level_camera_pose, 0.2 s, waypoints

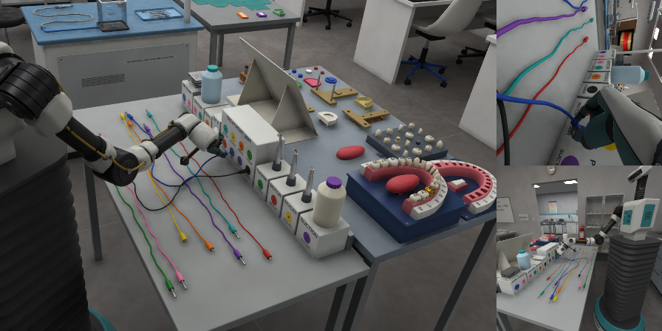R -8 971 1471, 59 74 33, -48 0 88, 2, tips 15 35 124, 16 59 126, 7 45 63, -10 43 56, -22 42 51. Base. Camera 1022, 5 57 82, 100 -9 0
R498743618559574533452500588002t500500500i500500500m500500500r500500500l500500500 B500500500

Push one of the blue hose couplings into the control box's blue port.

R499742619559574533451500587000t503519493i503481493
